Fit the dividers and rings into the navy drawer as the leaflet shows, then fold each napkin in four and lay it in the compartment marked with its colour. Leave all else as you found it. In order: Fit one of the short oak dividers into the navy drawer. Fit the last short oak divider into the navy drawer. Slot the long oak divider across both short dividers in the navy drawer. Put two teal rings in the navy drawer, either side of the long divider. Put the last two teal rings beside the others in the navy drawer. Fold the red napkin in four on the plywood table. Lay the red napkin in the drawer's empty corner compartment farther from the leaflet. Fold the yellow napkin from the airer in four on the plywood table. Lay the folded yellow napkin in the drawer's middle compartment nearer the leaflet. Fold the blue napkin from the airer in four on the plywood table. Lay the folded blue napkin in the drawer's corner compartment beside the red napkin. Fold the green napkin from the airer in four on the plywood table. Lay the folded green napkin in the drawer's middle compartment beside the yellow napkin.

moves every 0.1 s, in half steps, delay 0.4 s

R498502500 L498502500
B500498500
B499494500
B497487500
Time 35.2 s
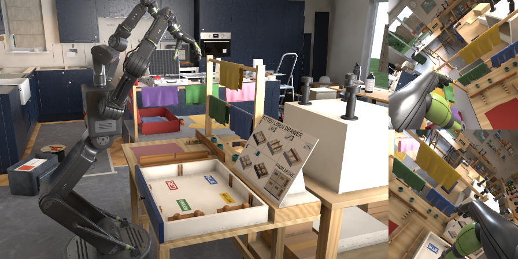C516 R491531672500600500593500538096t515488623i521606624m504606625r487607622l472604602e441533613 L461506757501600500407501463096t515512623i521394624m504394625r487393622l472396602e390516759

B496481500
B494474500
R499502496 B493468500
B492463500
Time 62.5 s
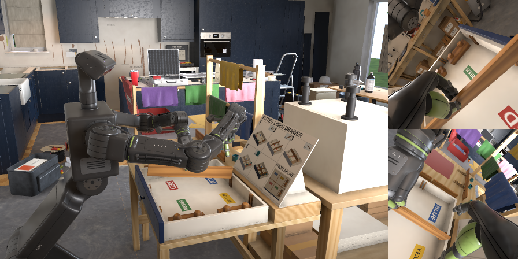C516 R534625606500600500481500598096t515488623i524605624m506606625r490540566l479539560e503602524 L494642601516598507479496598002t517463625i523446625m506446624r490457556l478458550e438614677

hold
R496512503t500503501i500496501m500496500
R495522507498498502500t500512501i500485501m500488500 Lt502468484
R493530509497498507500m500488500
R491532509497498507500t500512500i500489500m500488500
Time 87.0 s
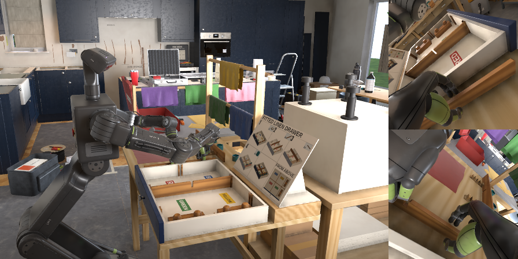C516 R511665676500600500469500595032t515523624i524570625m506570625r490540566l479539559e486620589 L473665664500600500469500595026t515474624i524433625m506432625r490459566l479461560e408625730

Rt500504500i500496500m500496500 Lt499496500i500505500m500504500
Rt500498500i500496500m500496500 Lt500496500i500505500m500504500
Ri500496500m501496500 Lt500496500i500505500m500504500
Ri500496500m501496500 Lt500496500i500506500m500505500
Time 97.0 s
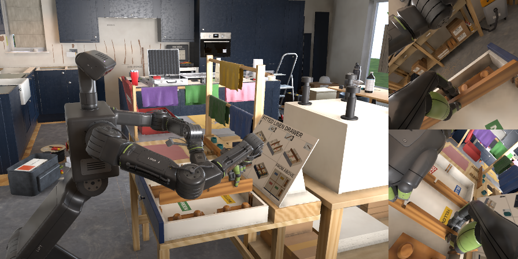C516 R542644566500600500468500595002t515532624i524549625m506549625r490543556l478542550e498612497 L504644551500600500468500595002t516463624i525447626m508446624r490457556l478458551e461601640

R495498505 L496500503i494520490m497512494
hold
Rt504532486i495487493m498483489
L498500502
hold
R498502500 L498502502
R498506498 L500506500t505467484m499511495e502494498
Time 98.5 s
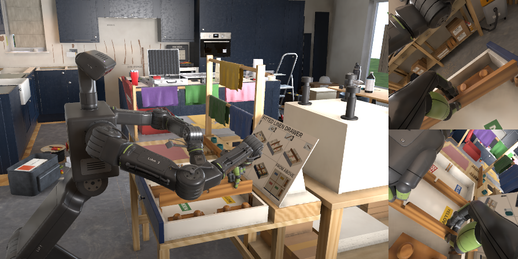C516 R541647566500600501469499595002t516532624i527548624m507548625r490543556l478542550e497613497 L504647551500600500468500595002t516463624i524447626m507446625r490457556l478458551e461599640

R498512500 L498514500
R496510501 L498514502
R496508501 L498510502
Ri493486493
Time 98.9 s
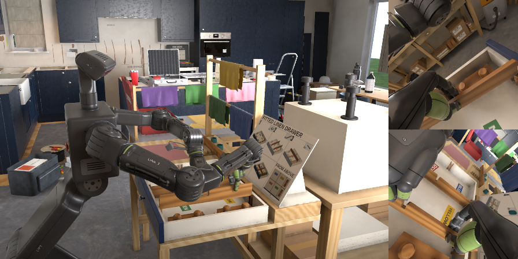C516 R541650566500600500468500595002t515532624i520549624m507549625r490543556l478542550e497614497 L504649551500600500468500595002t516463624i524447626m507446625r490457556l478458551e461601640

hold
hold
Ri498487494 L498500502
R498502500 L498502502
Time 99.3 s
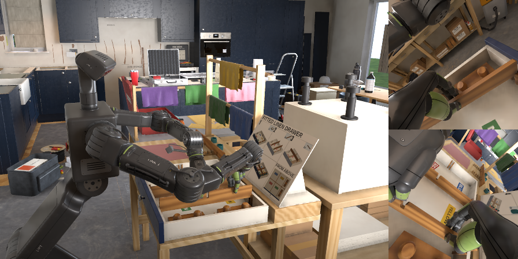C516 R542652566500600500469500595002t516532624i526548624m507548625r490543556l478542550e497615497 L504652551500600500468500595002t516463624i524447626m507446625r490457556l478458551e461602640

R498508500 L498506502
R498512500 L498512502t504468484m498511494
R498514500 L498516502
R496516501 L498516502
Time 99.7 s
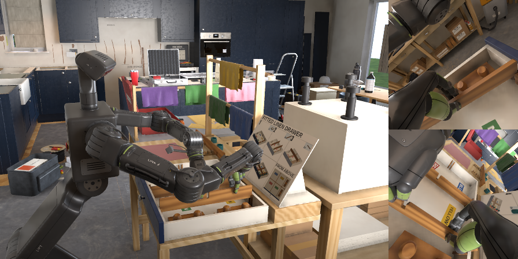C516 R541652566500600500468499595002t515532624i519549625m507549625r490543556l478542550e497615497 L504652551500600500468500595002t516463624i524447626m507446625r490457556l478458551e461602640

R496516501 L498516502
R496516501 L498518502
R496516501t503532486i500488494 L498518502
R498518500 L498518502
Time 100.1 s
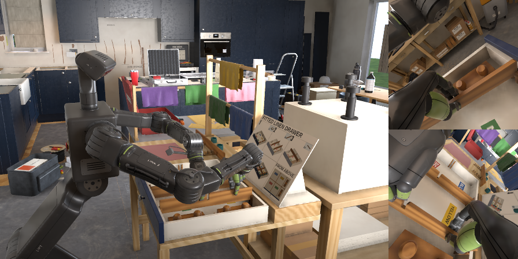C516 R541655566500600500468500595002t515532624i519549625m507549625r490543556l478542550e496616497 L504655551500600500468500595002t516463624i524447626m505446625r490457556l478458551e461604640

R498518500 L498516502
R498516500 L498516502
R496516501 L498518502
R496516501 L498518502
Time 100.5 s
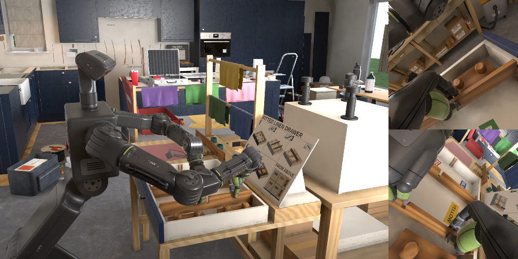C516 R541658566500600500468499595002t515532624i517549624m506549625r490543556l478542550e496618497 L504658551500600500468500595002t516463624i524447626m505446625r490457556l478458551e460606640

R498516500 L498518502
R498516500 L498516502t503468485
R496514501t503532486i502487494m498482488 L498514502
R496512501 L498512502
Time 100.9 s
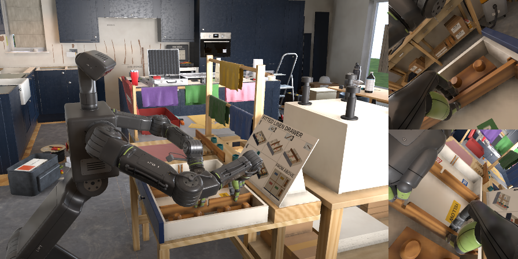C516 R541662566500600500468499595002t515532624i517549624m506549625r490543556l478542550e495619497 L504661551500600500468500595002t516463624i524447626m505446625r490457556l478458551e460608639

L498512502
Rt502532486i501489495
Lm500510495
hold
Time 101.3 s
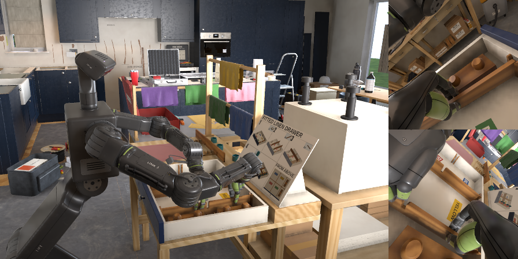C516 R541663566500600501468499595002t515532624i519549624m506549625r490543556l478542550e495620498 L504663551500600500468501595002t515463624i524447626m505446625r490457556l478458551e460609639

Ri497492496
hold
hold
R498508500 L498508502
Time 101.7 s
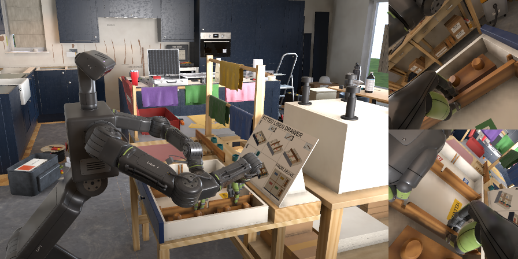C516 R542663566500600501469500595002t515532624i525549624m506549624r490543556l478542550e495620498 L504663551500600500468500595002t515464624i524447626m505446625r490457556l478458551e460609639

R498504500 L498506502
R496502501 L498502502
R496500501
L498502502
hold
Lt503468484i494521489
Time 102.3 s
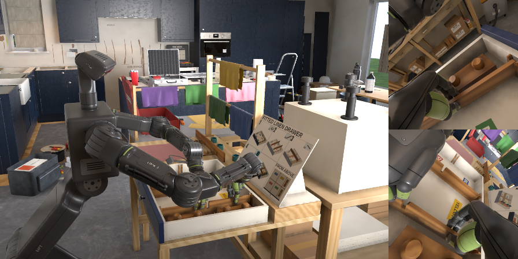C516 R541663566500600500468500595002t515532624i524549624m506549625r490543556l478542550e495620498 L504663551500600500468500595002t515463624i524447626m505446625r490457556l478458551e460609639

Rt503532486i496490496
Rt502520493i497494497m499489493 Lt501480492i496513494m500506497
Rt500503499i500499499m500498499 Lt500496499i499502499m500501499
Rt500498500i501502500m500501500 Lt500502500i500498500m500498500
Rt500496500i501504500m499503500 Lt500504500i501496500m500496500
Rt500494500i501511500m499511500r500499501l500499501 Lt500507500i501489501m500492500r500501501l500501501
Rt501488500i501515501m500521501r500499502l501497503 Lt500511499i500486499m500487500r500501502
Rt501494500i500514501m500516500r500498506l500499504 Lt500507500i499490499m501491500r500502506l501502505
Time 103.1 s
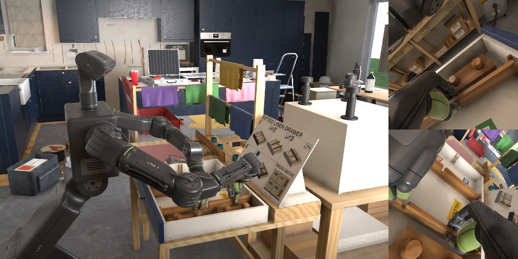C516 R541663566500600500468500595004t514531624i524550625m506550625r490543556l478542550e495620497 L504663551500600500468500595004t515464625i524446626m505445625r490457556l478458551e460609639

Rt500500501i499509501r500499504l501498504 Lt500503500i499497499r500501504l501501503
Rt500504500r500499507l501499505 Lr500503504l501501506
Rt500503500r500499505 Lt500499500r500502504
Rr500499503l500501503 Ll500501504
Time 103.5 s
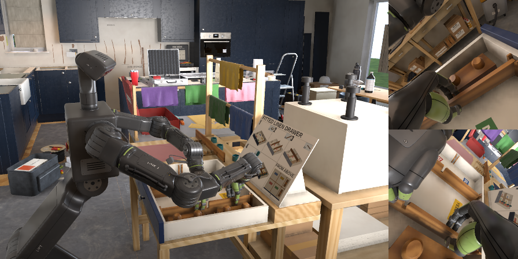C516 R541663566500600500468500595027t515522624i525563625m506565626r490542557l478540552e495620497 L504663551500600500468500595024t515473624i524434626m505434625r490458557l478459552e460609639

Rr500500502l500500502
Rr500500501 Lr500499501
Lr500499501
Lr500499501
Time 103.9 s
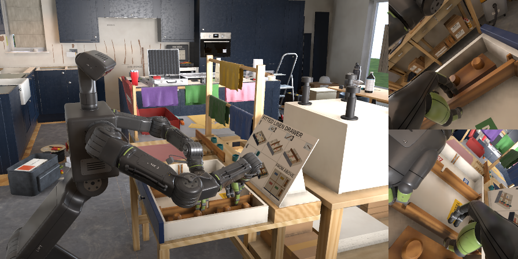C516 R541663566500600500469500595030t515524624i524569626m506570625r490540565l479539558e495620497 L504663551500600500468500595027t515474624i524433625m506432625r490461563l479461558e460609639

R498498500 L498498500
R498488500 L498488500r500500501
R498476500 L498476500
R498466502 L498466502e505474505
R498458502 L496458503
R498448500e510472497 L496448503
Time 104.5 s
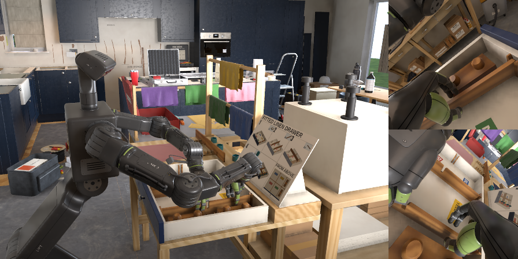C516 R541662566500600500468500595030t515524624i524569626m506570625r490540566l479539559e495619497 L504662551500600500469500595026t515474624i524433625m506432625r490460566l478461560e460608639

R496444503500502500500 L497444508500498500500
R495448507500506500500 L494448529500492500500
R493460511500512500500 L491460552500486500500
R492472515500516500500 L490474574500480500500
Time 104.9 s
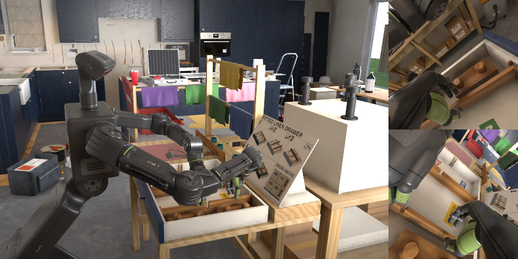C516 R542653566500600500469500595030t515524624i524569626m506570625r490540566l479539559e497616497 L504653551500600500468500595026t515474624i524433625m506432625r490460566l478461560e461603640

R490482518500520500500 L486484587500476500500
R491486520500520500500 L487486591500474500500e463480584
R490486518500520500500 L487486591500474502500e461476578
R490486518500520500500 L486488589500474502500
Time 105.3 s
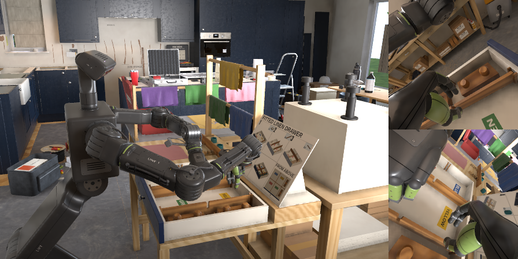C516 R541644567500600500474500597030t515524624i524569626m506570625r490540566l479539559e497612495 L503644559500600500462500592026t515474624i524433625m506432625r490460566l478461560e458597650

R492486517500520500500 L486488589500474500500
R493486519500520500500 L486486589500474500500
R491486520500520500500 L487486591500474502500
R490486518500520500500 L487488591500474502500
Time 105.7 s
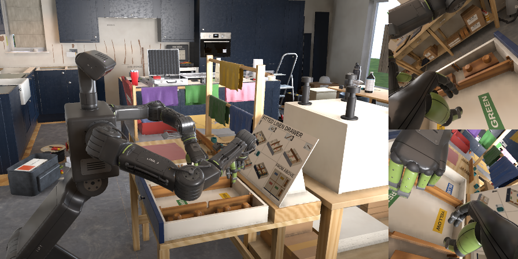C516 R539641571500600500489500599030t515524624i524569626m506570625r490540566l479539559e497612494 L501641578500600500444500583026t515474624i524433625m506432625r490460566l478461560e450594667

R490488518500522500500 L488488587500474500500
R489490520500524498500 L493490578500472500500
R485494520500528498500 L495494567502472500500e460484532
R483498521500532500500 L500500559502472502500
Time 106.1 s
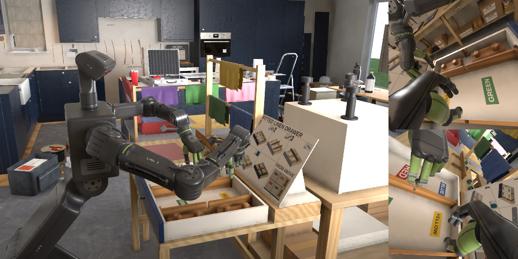C516 R538638575500600500504500600030t515524624i524569626m506570625r490540566l479539559e497611494 L498638598500600500429500571026t515474624i524433625m506432625r490460566l478461560e438592681

R483500521500534500500 L503502552500470502500
R483500523500534500500 L505502550500470500500
R481500525500534500500 L503502550500470500500
R479502525500534500500e503498510 L503502550500470500500
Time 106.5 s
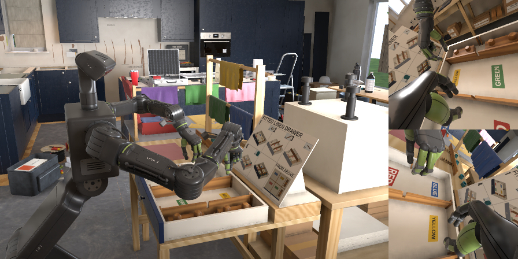C516 R535636579500600500523500597030t515524624i524569626m506570625r490540566l479539559e497611493 L497636614501600500416500554026t515474624i524433625m506432625r490460566l478461560e429590688

R481502523502534500500e506494515 L503500550502470500500
R483500523500534500500 L503502550502470500500
R481502523500534500500 L505502550500470500500
R481500523500534500500 L505502550500470500500
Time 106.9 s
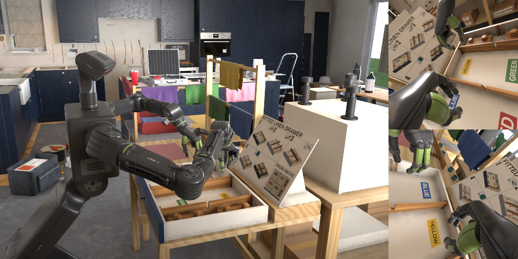C516 R532636584500600500547500588030t515524624i524569626m506570625r490540566l479539559e498611495 L498636625500600499406500534026t515474624i524433625m506432625r490460566l478461560e424590692

R481500521500536500500 L503500550500470500500
R481500523500536500500 L503500550502470500500
R481502523500534500500 L505502548502472500500
R483502521500532500500 L505502546500472500500
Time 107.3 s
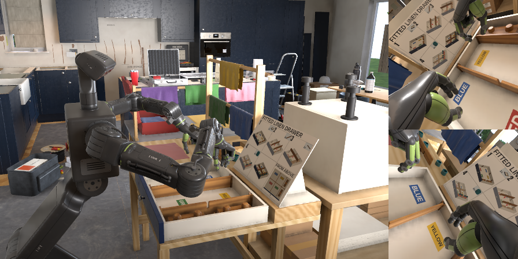C516 R528636589500600500568500573030t515524624i524569626m506570625r490540566l479539559e499612500 L499636636500600500401500512026t515474624i524433625m506432625r490460566l478461560e420590694

R484502518500528500500 L502502542500474500500
R486502516498524500500 L503500536500478500500
R488502514498520500500 L502500530500482500500
R489500510500516500500 L501500522502486500500
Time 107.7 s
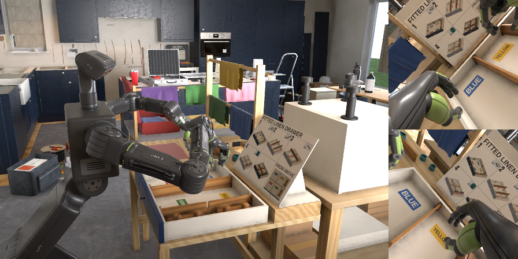C516 R525636594500600501585500553030t515524624i524569626m506570625r490540566l479539559e501612509 L501636646500600500400500491026t515474624i524433625m506432625r490460566l478461560e417590695

R491500507500512500500 L500502516502490500500e498492502
R493502505500510500500 L500502514500492500500
R495502505500508500500 L500500512500492500500
hold
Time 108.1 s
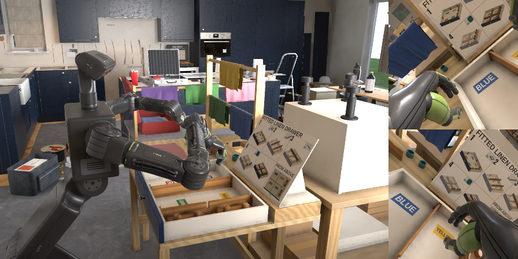C516 R522636598500600500592500538030t515524624i524569626m506570625r490540566l479539559e501613516 L501636654500600499403500475026t515474624i524433625m506432625r490460566l478461560e416590695

R498500500500502498500
hold
R498502498500500500500
hold
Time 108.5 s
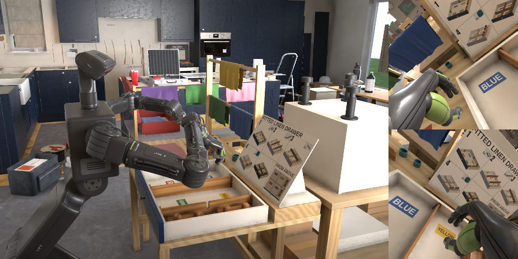C516 R521636599500600500595500532030t515524624i524569626m506570625r490540566l479539559e501613518 L502636657500600500405500469026t515474624i524433625m506432625r490460566l478461560e416589696

hold
R499502496 L500502498
L499502496
R500502498
hold
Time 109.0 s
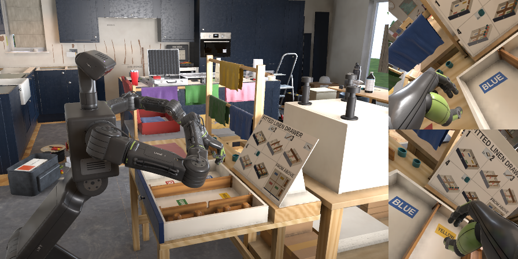C516 R521636599500600500595500531030t515524624i524569626m506570625r490540566l479539559e501613518 L502636657500600500405500469026t515474624i524433625m506432625r490460566l478461560e416589696

hold
R498502498
B501505500
B503514500
B506526500
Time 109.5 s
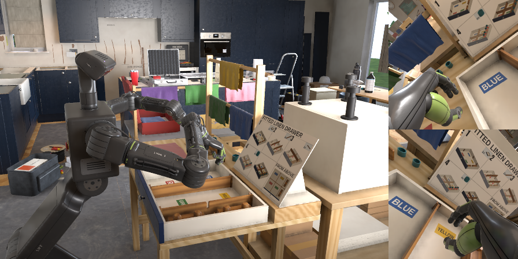C516 R521636599500600500595500531030t515524624i524569626m506570625r490540566l479539559e501613518 L502636657500600500405500469026t515474624i524433625m506432625r490460566l478461560e416590695

B508537500
B510546500
B512553500
B513557501
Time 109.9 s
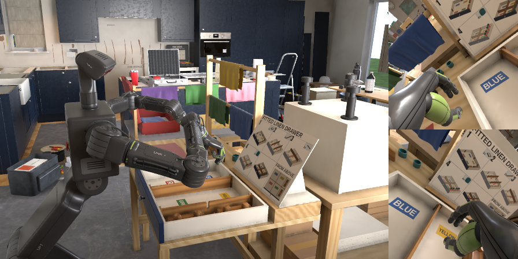C516 R520636603500600500595500531030t515524624i524569626m506570625r490540566l479539559e500613524 L501636661500600500405500469026t515474624i524433625m506432625r490460566l478461560e415590701

B513559501
B513558500
L498500498 B513556500
B512551501
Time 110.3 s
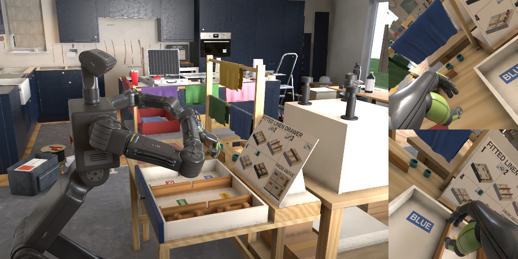C516 R517636626500600500595500531030t515524624i524569626m506570625r490540566l479539559e497613546 L497636684500600500405500469026t515474624i524433625m506432625r490460566l478461560e411590723

B510542500
B507532500
B504522500
B502510500
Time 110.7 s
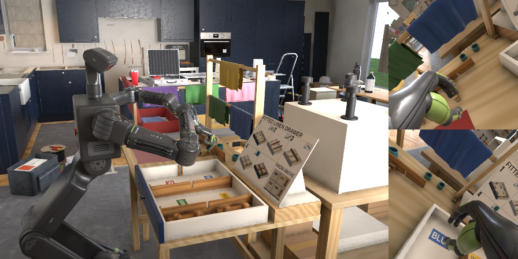C516 R513636651500600500595500531030t515524624i524569626m506570625r490540566l479539559e493613570 L493636709500600500405500469026t515474624i524433625m506432625r490460566l478461560e407590747

hold
B500500500
B501502500
B501503500
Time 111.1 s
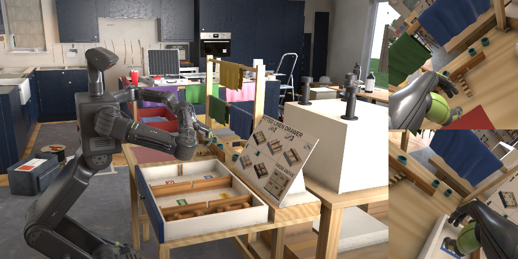C516 R511636662500600500595500531030t515524624i524569626m506570625r490540566l479539559e491613580 L491636720500600500405500469026t515474624i524433625m506432625r490460566l478461560e405589758

B501504500
B501505500
B501506500
B501507500
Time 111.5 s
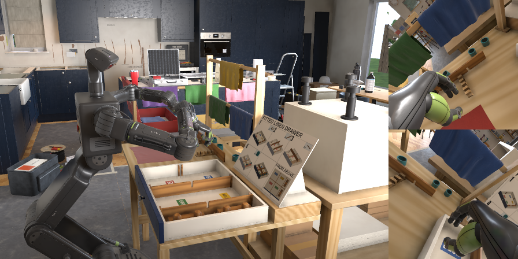C516 R511636662500600500595500531030t515524624i524569626m506570625r490540566l479539559e491613581 L491636720500600500405500469026t515474624i524433625m506432625r490460566l478461560e405589758

B502507500
B502508500
B502508500
B502509500
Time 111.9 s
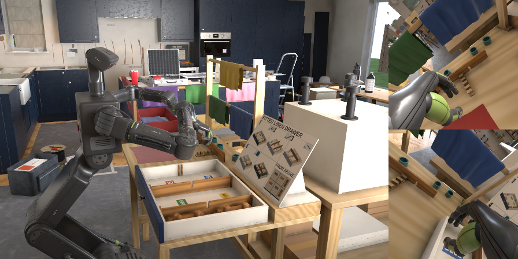C516 R510636664500600500595500531030t515524624i524569626m506570625r490540566l479539559e491613583 L491636722500600500405500469026t515474624i524433625m506432625r490460566l478461560e405590761

B502509500
B502510500
B502510500
B502511500
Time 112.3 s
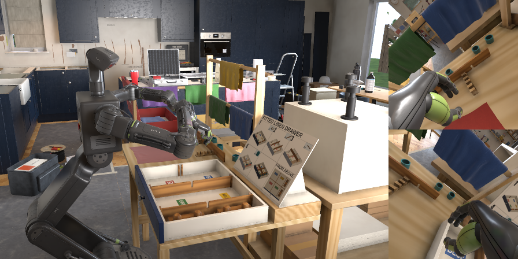C516 R510636668500600500595500531030t515524624i524569626m506570625r490540566l479539559e490613587 L490636726500600500405500469026t515474624i524433625m506432625r490460566l478461560e404590764

B502511500
B503511500
B503510500
B502510500
